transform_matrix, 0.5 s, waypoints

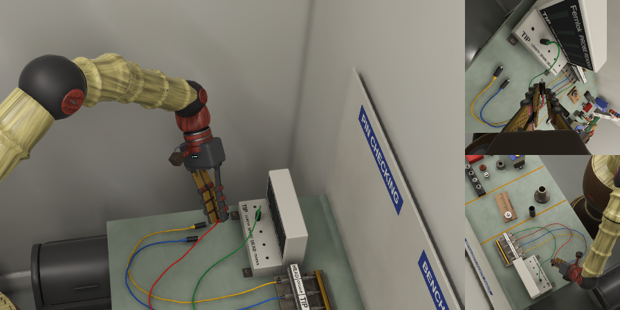R 640 203 132, 9 -58 -81, 59 -62 52, 12. Camera 355 -683 1400, 22 62 -75, 95 -31 3
matrix: 0.805 0.588 0.086 0.640 0.518 -0.624 -0.585 0.203 -0.290 0.515 -0.806 0.132; gripper: 0.012

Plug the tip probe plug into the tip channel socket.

matrix: 0.498 0.821 0.280 0.674 0.600 -0.093 -0.795 0.235 -0.627 0.563 -0.538 0.150; gripper: 0.000
